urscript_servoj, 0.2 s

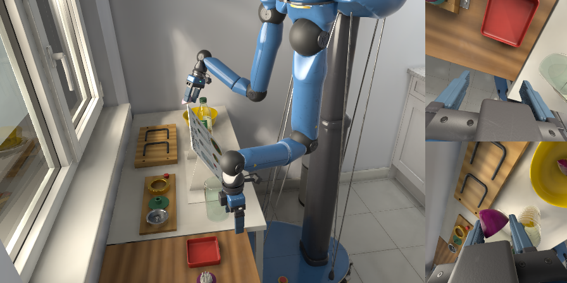R joints 41 5 115 24 -106 16, 446 -417 246, 41 17 -90, -65 -64 -41, 47. L joints 30 -8 114 0 -105 -21, 339 366 138, 0 0 -100, 16 -99 0, 94. Torso joints 795. Base. Camera 444 1197 925, -5 -86 -50, -99 10 -6
servoj([0.7142, 0.0925, 1.9992, 0.4218, -1.8498, 0.2837]) # right
rq_move(127) # right
servoj([0.5278, -0.1462, 1.9814, 0.0016, -1.8365, -0.3662]) # left
rq_move(0) # left
set_torso([0.795])
set_base([0.000, 0.000, 0.0000])

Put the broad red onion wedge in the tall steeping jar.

servoj([0.6230, 0.0645, 2.1232, 0.4438, -1.8985, 0.2508]) # right
rq_move(134) # right
servoj([0.5290, -0.1463, 1.9815, 0.0025, -1.8367, -0.3672]) # left
